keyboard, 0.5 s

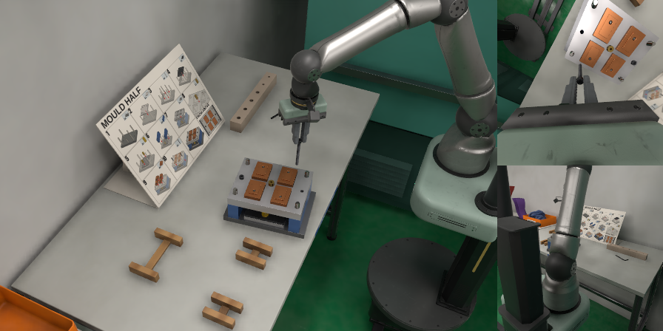R 132 909 987, -1 100 0, -96 -1 -27, 11. Base. Camera 1991, 0 72 70, 100 0 0

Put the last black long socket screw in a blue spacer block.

> d9 f14 s70 q18 x11
